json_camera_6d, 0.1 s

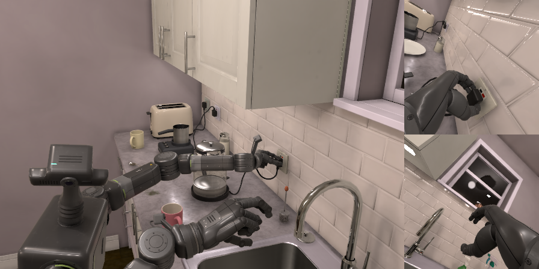R 115 197 774, 80 38 46, 47 -87 -11, 60, tips 15 9 124, 24 84 126, 6 84 125, -10 40 66, -22 39 60. L 315 111 1528, 91 27 32, 23 32 -92, 35, tips 15 -21 124, 24 -70 125, 6 -70 126, -10 -43 56, -22 -42 51. Base. Camera 800, 0 -94 -33
{"right": {"position": [0.115, 0.197, 0.774], "rotation": [-0.363, -0.307, 0.880, 0.474, -0.874, -0.110], "gripper": 0.060, "thumb": [0.015, 0.009, 0.124], "index": [0.024, 0.084, 0.126], "middle": [0.006, 0.084, 0.125], "ring": [-0.010, 0.040, 0.066], "little": [-0.022, 0.039, 0.060]}, "left": {"position": [0.315, 0.111, 1.528], "rotation": [0.351, -0.907, -0.233, 0.229, 0.324, -0.918], "gripper": 0.035, "thumb": [0.015, -0.021, 0.124], "index": [0.024, -0.070, 0.125], "middle": [0.006, -0.070, 0.126], "ring": [-0.010, -0.043, 0.056], "little": [-0.022, -0.042, 0.051]}, "base": [0.000, 0.000, 0.000]}

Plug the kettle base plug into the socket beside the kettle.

{"right": {"position": [0.115, 0.197, 0.774], "rotation": [-0.363, -0.308, 0.880, 0.475, -0.873, -0.109], "gripper": 0.060, "thumb": [0.015, 0.009, 0.124], "index": [0.024, 0.085, 0.126], "middle": [0.006, 0.084, 0.125], "ring": [-0.010, 0.040, 0.066], "little": [-0.021, 0.039, 0.060]}, "left": {"position": [0.316, 0.112, 1.528], "rotation": [0.350, -0.907, -0.235, 0.228, 0.325, -0.918], "gripper": 0.038, "thumb": [0.015, -0.019, 0.124], "index": [0.024, -0.072, 0.125], "middle": [0.006, -0.072, 0.126], "ring": [-0.010, -0.044, 0.056], "little": [-0.022, -0.042, 0.050]}, "base": [0.000, 0.000, 0.000]}
